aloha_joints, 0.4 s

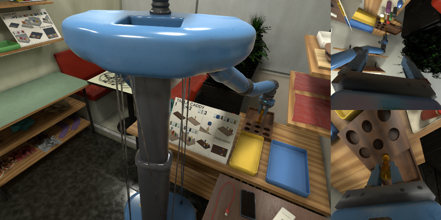R joints 47 49 35 0 -83 -9, 491 -664 123, 0 -1 -100, 63 78 0, 27. L joints -14 31 109 60 -106 -41, 510 -85 437, -3 -85 -53, 100 -4 0, 94. Torso joints 846. Base. Camera -759 -138 915, 82 12 -56, 16 -99 2
[-0.251, 0.539, 1.898, 1.045, -1.859, -0.723, 1.00, 0.829, 0.848, 0.611, 0.000, -1.453, -0.150, 0.29, 0.846, 0.000, 0.000, 0.000]

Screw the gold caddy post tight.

[-0.254, 0.541, 1.894, 1.043, -1.857, -0.723, 1.00, 0.831, 0.868, 0.563, 0.002, -1.432, 0.018, 0.00, 0.845, 0.000, 0.000, 0.000]
